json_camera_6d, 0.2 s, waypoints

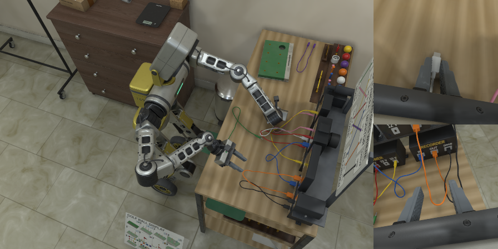R 244 176 1393, 80 54 27, -39 79 -47, 45. L 498 -82 1733, 32 -25 92, 93 26 -25, 15. Base. Camera 2292, -7 -53 -84
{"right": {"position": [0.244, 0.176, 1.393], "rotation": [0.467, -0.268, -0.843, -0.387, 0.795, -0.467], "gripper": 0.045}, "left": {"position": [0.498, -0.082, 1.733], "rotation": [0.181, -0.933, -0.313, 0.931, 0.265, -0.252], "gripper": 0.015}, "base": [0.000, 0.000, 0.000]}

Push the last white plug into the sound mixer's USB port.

{"right": {"position": [0.244, 0.176, 1.393], "rotation": [0.468, -0.268, -0.842, -0.387, 0.794, -0.468], "gripper": 0.045}, "left": {"position": [0.498, -0.082, 1.733], "rotation": [0.180, -0.933, -0.312, 0.931, 0.265, -0.252], "gripper": 0.000}, "base": [0.000, 0.000, 0.000]}
